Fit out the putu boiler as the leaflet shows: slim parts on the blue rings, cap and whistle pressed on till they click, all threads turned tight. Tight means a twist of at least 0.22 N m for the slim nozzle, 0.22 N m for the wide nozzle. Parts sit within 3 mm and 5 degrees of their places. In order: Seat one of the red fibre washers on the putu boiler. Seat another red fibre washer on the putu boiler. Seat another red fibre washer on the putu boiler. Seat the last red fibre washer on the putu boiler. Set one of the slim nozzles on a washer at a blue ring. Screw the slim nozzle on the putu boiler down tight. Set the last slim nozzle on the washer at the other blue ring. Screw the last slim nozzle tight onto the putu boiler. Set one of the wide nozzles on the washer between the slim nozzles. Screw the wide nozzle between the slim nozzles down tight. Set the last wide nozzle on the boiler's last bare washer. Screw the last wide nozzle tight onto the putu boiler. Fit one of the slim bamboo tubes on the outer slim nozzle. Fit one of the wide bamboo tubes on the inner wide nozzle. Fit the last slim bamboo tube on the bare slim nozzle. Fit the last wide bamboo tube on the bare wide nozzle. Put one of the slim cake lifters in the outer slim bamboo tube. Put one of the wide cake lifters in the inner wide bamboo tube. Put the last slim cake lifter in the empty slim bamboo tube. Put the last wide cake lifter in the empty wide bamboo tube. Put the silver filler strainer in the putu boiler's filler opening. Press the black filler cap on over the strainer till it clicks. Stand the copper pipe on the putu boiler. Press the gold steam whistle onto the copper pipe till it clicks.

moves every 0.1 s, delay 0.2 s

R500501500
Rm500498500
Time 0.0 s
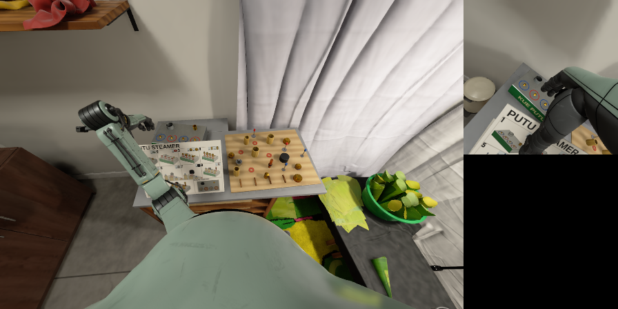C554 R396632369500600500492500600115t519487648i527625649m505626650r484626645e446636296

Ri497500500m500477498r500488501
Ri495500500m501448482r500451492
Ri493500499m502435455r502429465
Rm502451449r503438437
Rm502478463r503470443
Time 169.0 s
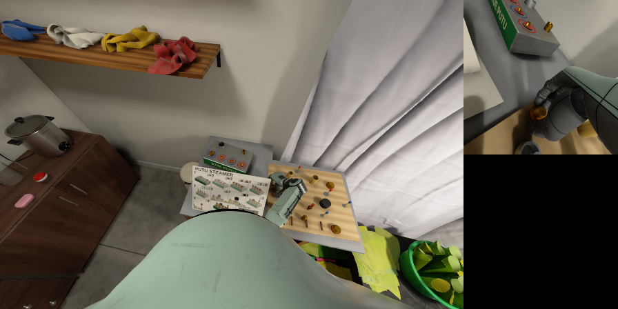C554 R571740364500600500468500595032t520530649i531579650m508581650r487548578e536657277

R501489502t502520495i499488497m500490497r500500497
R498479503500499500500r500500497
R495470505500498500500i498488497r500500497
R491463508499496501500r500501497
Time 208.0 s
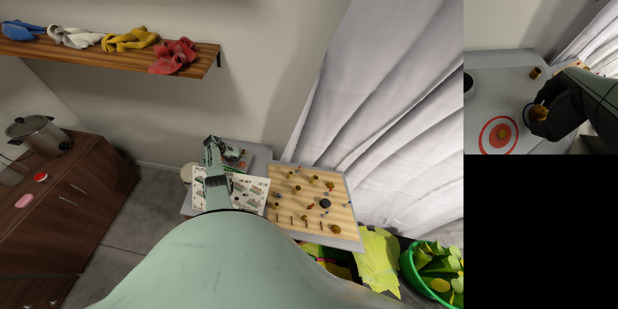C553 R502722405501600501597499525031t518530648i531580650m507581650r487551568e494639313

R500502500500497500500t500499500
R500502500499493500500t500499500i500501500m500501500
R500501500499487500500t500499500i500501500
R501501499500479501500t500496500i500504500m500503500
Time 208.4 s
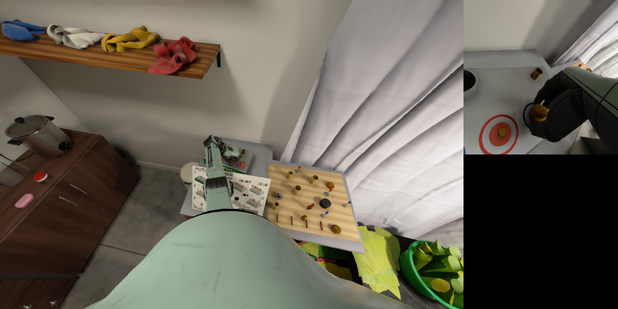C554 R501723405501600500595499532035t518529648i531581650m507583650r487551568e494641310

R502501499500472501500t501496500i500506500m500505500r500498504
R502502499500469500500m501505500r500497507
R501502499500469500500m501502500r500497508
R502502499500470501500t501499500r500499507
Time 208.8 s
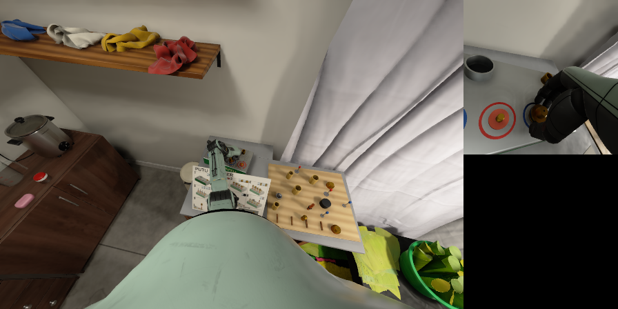C553 R501722405500600500579500561042t518525649i531586650m507587650r487550569e498649302

R502502500501471501500r500500505
R502501500501473501500
R501501500500474501500r500500502
R501502500500475501500
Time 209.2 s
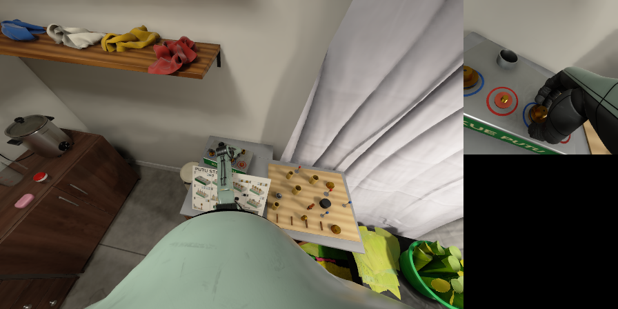C554 R502723405501600500544500590044t519524648i531588650m508588650r487548578e503655291

R502502500500475501500
R502502500500475501500
R502502501500475501500
R502502501500475501500
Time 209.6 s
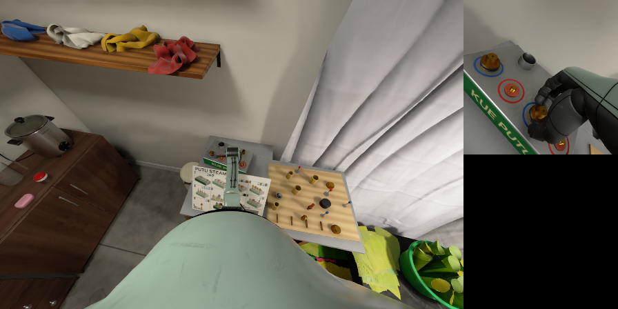C554 R502723405500600500502500600045t519524648i531588650m508588650r487548579e509656289

R502501500499475501500
R502502500499474500500
R501501501500474501500
R501502500499474501500
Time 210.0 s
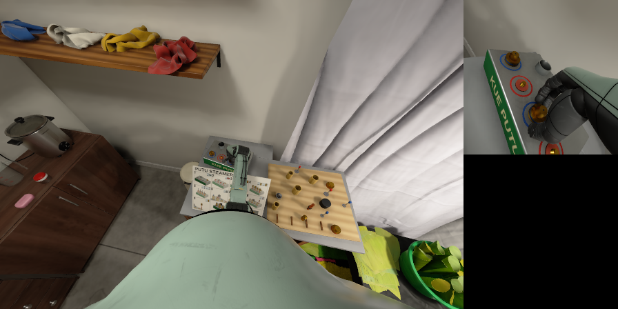C554 R502722405501600501463500593045t519524648i531588650m508588650r487548579e513654294

R502502501499472501500
R502502501499470501500
R502501501499472500500
R501501501499482501500
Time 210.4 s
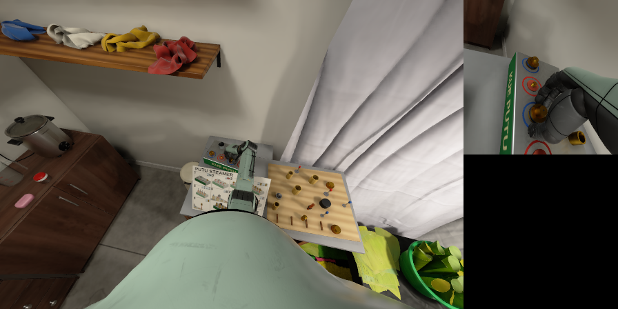C553 R502723405500600501427500569045t519524648i531588650m508588650r487548579e518646306

hold
R501502501500499500500
R502501501500500500500
Rt500501500i500498500m500498500
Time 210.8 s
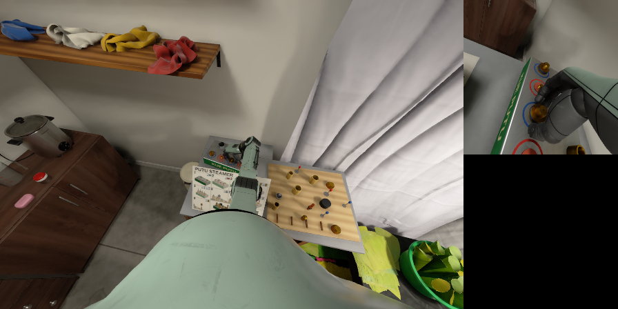C554 R502722404500600500417500556045t519524648i531588650m508588650r487548579e520640311

Rt500505500i500494500m500494500
R501503502500501500500
R501502502500502500500i500494500m500494500
R501502501500502500500t500504500i500499499m500494499
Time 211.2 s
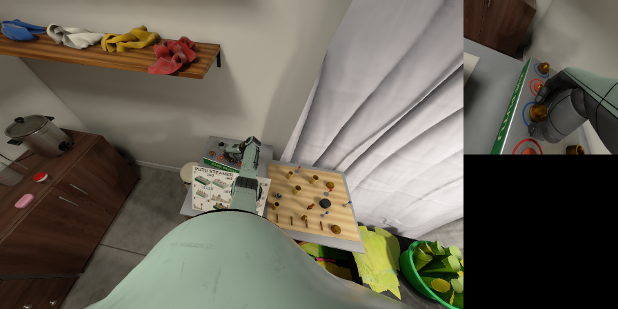C554 R502722404500600500418500557037t519528648i531583650m508583650r487548579e520640311

R501502501500502500500m500499499
R502503501499503500500t501502500i500497499m500498499
R502503501499505500500t501507498i499493499m500496498r500501498
R501502501500508500500t502513497i499491499m500492498r500500496
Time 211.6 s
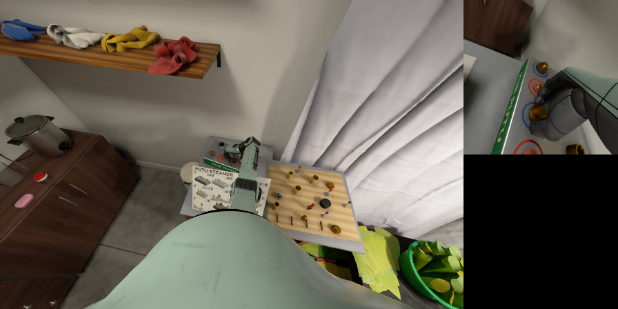C554 R502722405500600500420500560034t519529649i531583650m508582650r487548579e520641310

R501502500500517500500t502514497i499491499
R501502500500526500500t502514497i499491498m500493498r500500497
R501502500501528500500r500500497
R501502500501527500500r500500497
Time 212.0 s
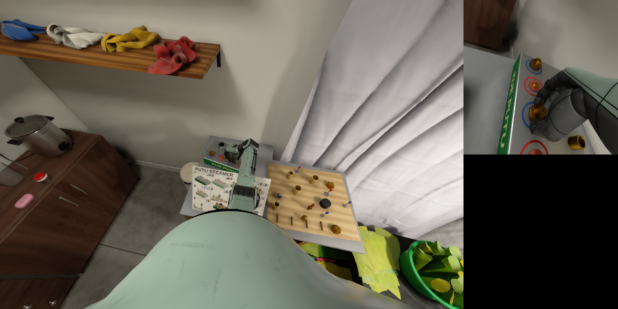C554 R502722405500600499438500578031t518530648i531580650m508580650r487548575e517648302

R501502500500527500500t503514497m499493498r500500497
R501502500500527500500r500501497
R500502500500526500500
R500502500500525499500r500501497
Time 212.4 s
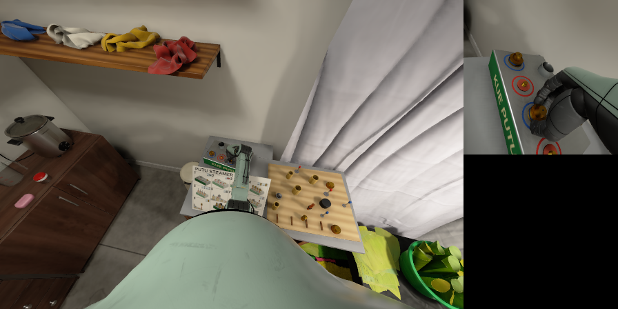C554 R502722405499600500475500597031t518530648i531580650m508579650r487549572e512655292

R500502500500525499500
R500502500500525500500
R500502501500525500500t504515497r500501498
R500502501500525499500
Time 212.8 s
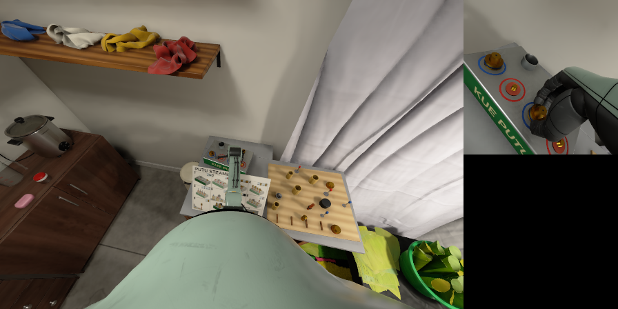C554 R502722405499600500514500599030t518530648i531580650m507579650r487550569e507656289

R500502501499526499500
R500502501499527500500
R500502501500528500500
R499502501500530499500
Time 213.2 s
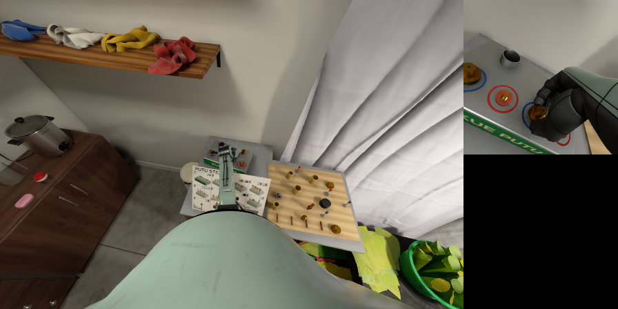C553 R502723405499600500552500586030t518530648i531580650m507579650r487551567e503655292

R499502501499532499500
R500502502499530500500
R499502502499527500500
R499502502499525500500
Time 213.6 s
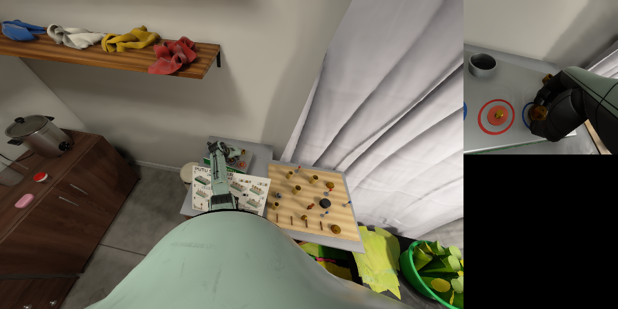C553 R502723405500600501585500553030t518530648i531580650m507579650r487551567e498649302

R500502502499521500500
R500502501499512500500t506515497r500501500
hold
hold
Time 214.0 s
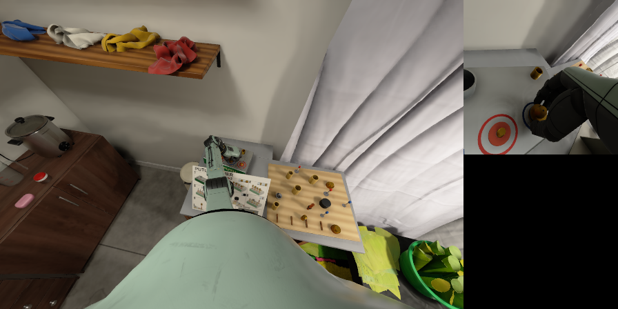C553 R502723405500600501597500526030t517530648i531580650m507579650r487551567e494640313

R500502501500499500500t506514497m500495498
R500502502500498500500t502506499i499497499m500498499
R500502502499497500500t499500500i500501500m500501500
R500502502500497500500t499499500
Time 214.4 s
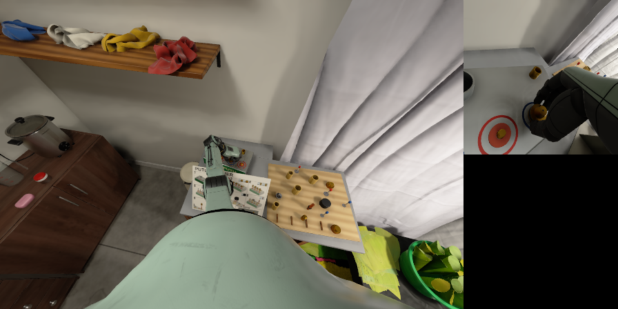C553 R502723405500600501596499526031t518530648i531580650m507579650r487552567e494640313

R500502501500493500500m500501500
R500501501500487500500t501499500i500501500
R500501500500479501500t501498500i500502500m500501500
R501501500500472501500t501494500i500506500m500506500r500499502
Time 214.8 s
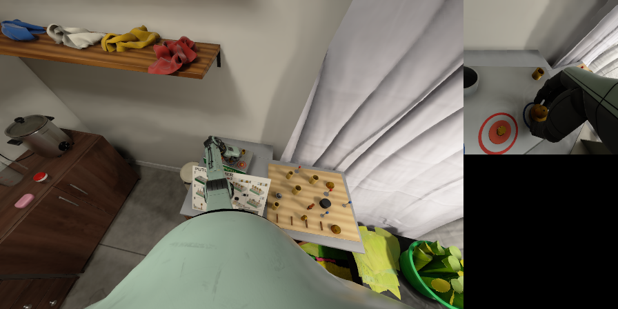C554 R502723405501600500594499535034t517529649i531582650m507582650r487552567e495642310

R501501500500470500500t501495500m501507500r500498506
R501502500500470500500t501498500m501507499r500497508
R502502499500471500500t501500500m501502500r500498508
R502502499500472501500r500499506
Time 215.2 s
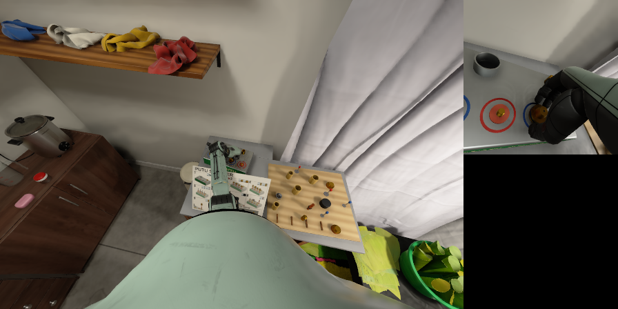C553 R501722405500600500572500570045t518524649i531587650m508588650r487550571e499651299

R502502500500473501500r500500504
R502502500500474501500m500499500
R501502500500475501500
R501502500500475501500r500500501
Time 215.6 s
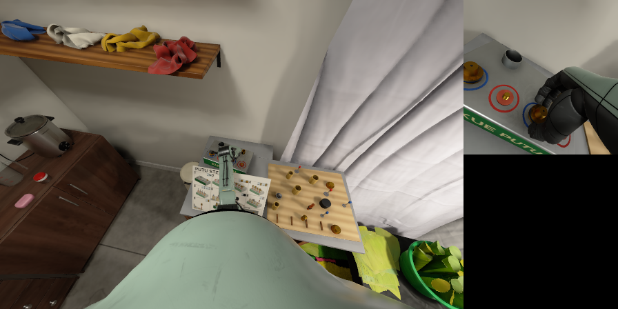C553 R502723405501600500531500595045t519524649i531588650m508589650r487548579e505656290

R502502500500475501500
R502502500500476501500
R502502500500475501500
R502502500500475501500
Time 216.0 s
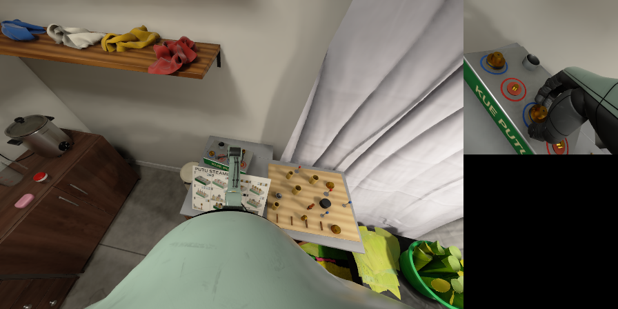C554 R502723405500600500493500600045t519524649i531588650m508588650r487548580e509656290

R502502500499475501500
R502502501499474500500
R502502500499473500500
R502502500499472501500
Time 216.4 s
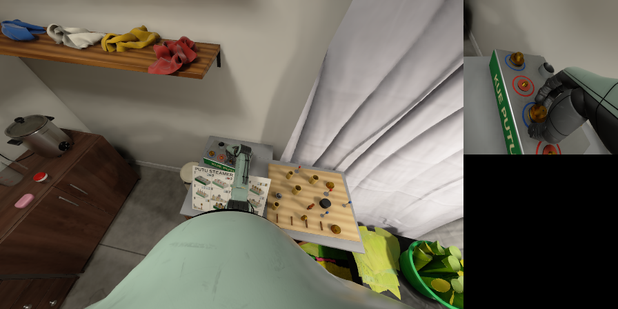C553 R502723405501600501455500589045t519524649i531588650m508588650r487548580e514652296

R501502501499471501500
R502502501499471501500
R502501501499481501500
R501501501499493500500
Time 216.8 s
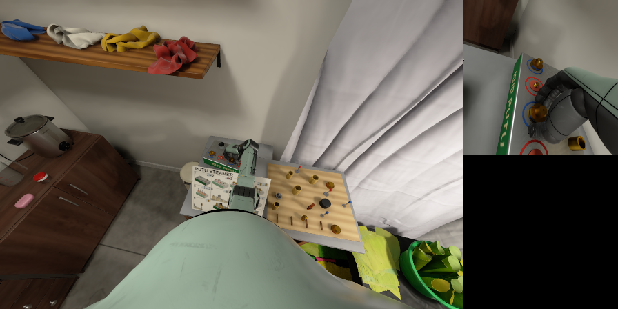C554 R502723405500600501421499561045t519524649i531588650m508588650r487548580e519643309

hold
hold
hold
hold
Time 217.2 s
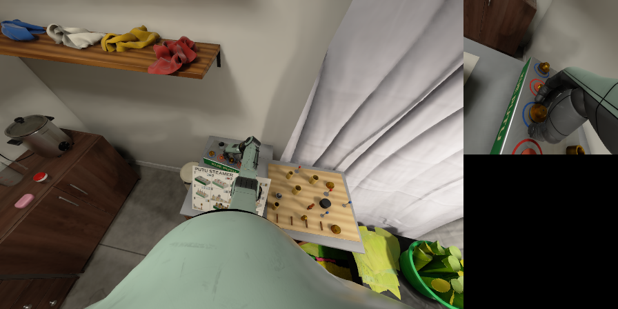C553 R502722405500600500417500556045t519524649i531588650m508588650r487548580e520640312

R502503502t501503500i500497500m500497500
R502503501500501500500t501505500i500495500m500495500
R501502501500502500500m500495500
Rt500504500i500495500m500495500
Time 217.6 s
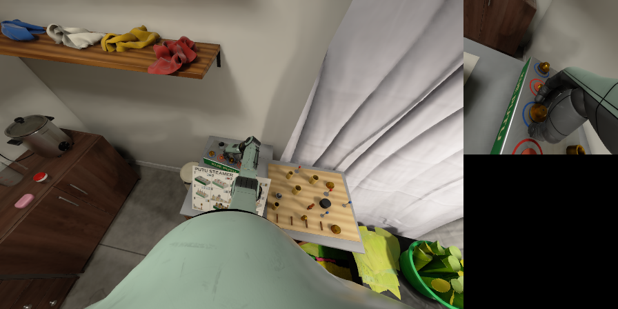C554 R502723404500600500418500557040t519526649i531585650m508586650r487548580e520640311

R501502501500502500500t500499500i500495500m500495500
R501502502500503500500i500495500m500495500
R501503501500505500500t500502500i499499500m500499500
R502503501500509500500t501510498i499498499m500498498r500500498
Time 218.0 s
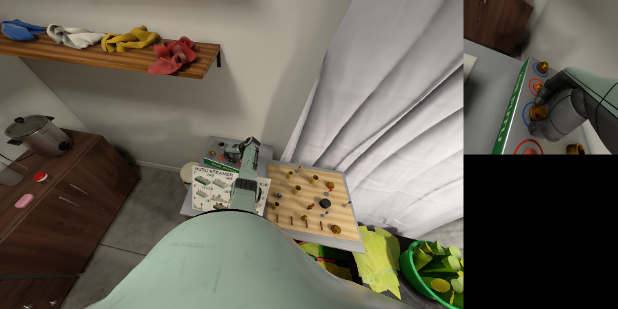C554 R502722405500600500419500559035t519527649i531581650m508581650r487548580e520641310

R502502500500518500500t501516497i499496499m500496498r500500496
R501502500500527501500t501514497i499494498
R501501501500529501500t501510498r500500496
R501501501500527500500t502511498m499494498r500500497
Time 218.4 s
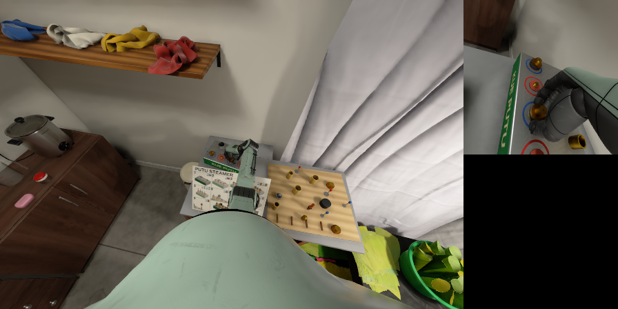C554 R502723404500600500434500575032t519530648i531581650m508581650r487549577e518646304

R501502501500526499500t502513497i499493498m499492497r500500497
R501501501501526499500r500501497
R501501501501526500500t502515497i499492499m500492498r500501497
R501501501500525500500r500501497
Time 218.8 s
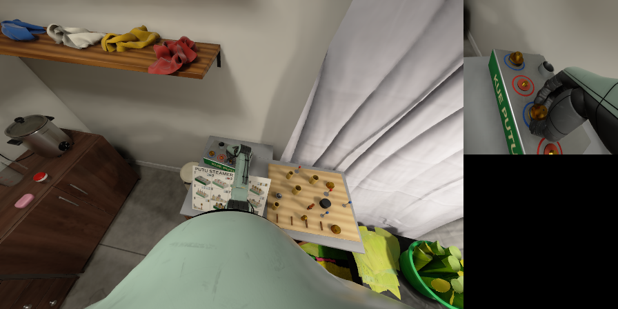C554 R502723404500600500476500597031t519530648i531580650m508581649r487549573e512655292

R501501501500525500500
R501502501500525500500i499493498r500501497
R501502501500525500500
R500502501500525500500
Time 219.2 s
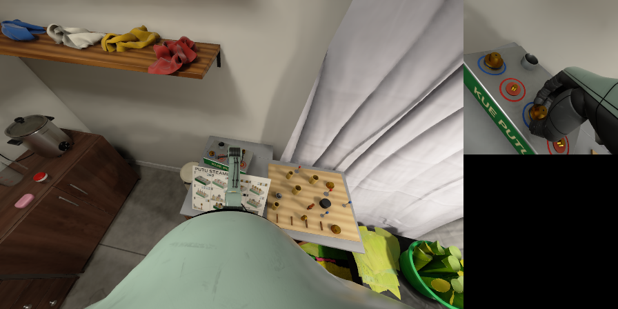C554 R502723405499600500515500599031t519530649i531579650m508580650r487550569e507656289

R500502501500526499500r500501499
R501502501499527499500
R501502501499529500500
R500502501499530500500
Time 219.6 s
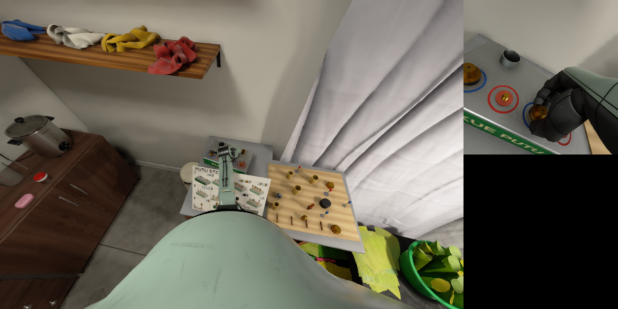C553 R502723405500600501553500585031t518530649i531579650m508580650r487551567e503655292

R500502501499531500500
R500502501500530500500
R500502501499527500500
R500502501499525500500t505516496
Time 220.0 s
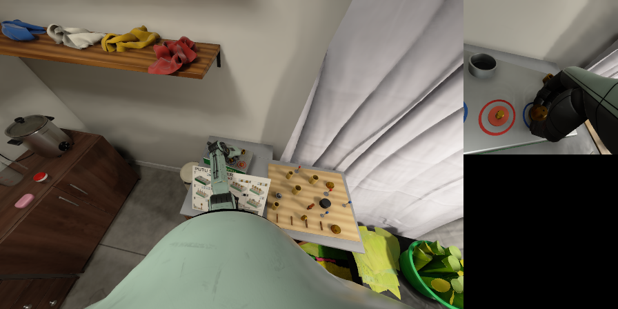C553 R502723405500600501582500557031t518530648i531579650m508580650r487551567e499650299

R500502501499520500500
R500501500499511500500
R501501500
hold
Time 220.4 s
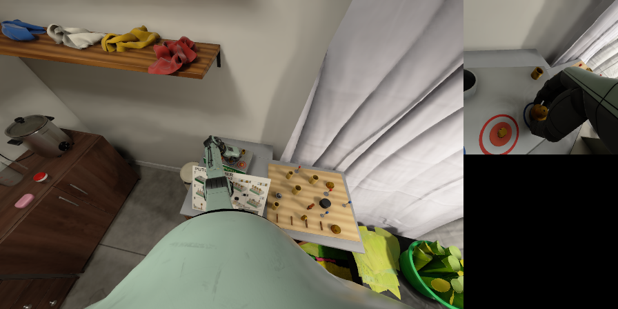C553 R502723405501600501597499526031t519530648i531579650m508581650r487551567e494639312

hold
R500501501499499501500t502509498i499496499m500495498
R500501501499498501500t500502500i500499500m500499500
Rt500499500i500501500m500501500
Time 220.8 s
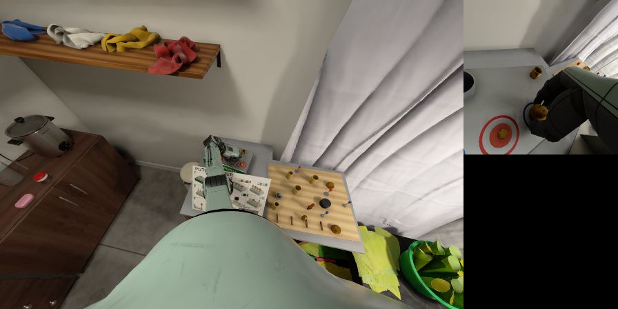C553 R502723405501600501597499526031t519530648i531579650m508581650r487551567e494639313

R500501500500497501500
R501502499500492500500t500499500i500501500m500501500
R501502499499487500500i500501500
R501502499499479500500t500496500i500504500m500504500
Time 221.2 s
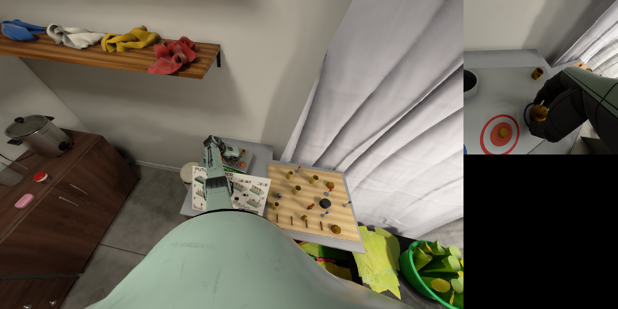C554 R502723405501600501595499532034t519528648i531580650m508583650r487551567e495642310

R501502499500472501500t500494500i500507500m500507500r500498505
R502502498500469501500m500506499r500499506
R502501499500469500500t501498500m500503500r500499508
R502502500500470500500t501501500m500499500r500499507
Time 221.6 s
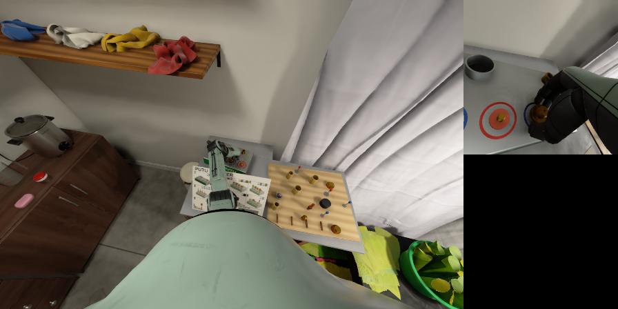C554 R501723405500600500575500566045t519523649i531586650m508588650r487550571e499651298

R501502500500471501500m500499500r500499506
R501502500500473501500r500499504
R502502499500474501500
R502502499500474501500
